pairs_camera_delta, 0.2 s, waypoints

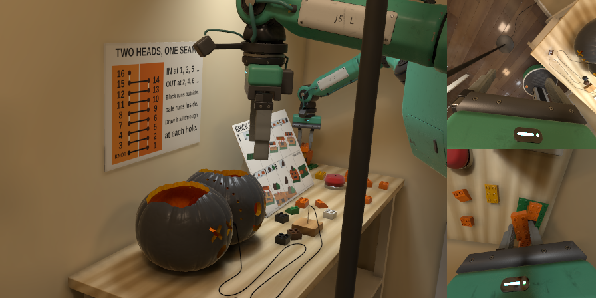R 328 -16 2144, -4 97 25, -98 -9 18, 30. L 54 -11 824, -5 97 24, -1 -24 97, 110. Base. Camera 1345, 5 -97 -24

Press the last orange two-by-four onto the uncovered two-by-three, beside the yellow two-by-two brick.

R: position x=-25 y=+4 z=+4 rotation rx=-0.4 ry=+13.5 rz=+3.6 grip=-30 | L: position x=+0 y=+0 z=+0 rotation rx=+0.1 ry=+0.0 rz=+0.0
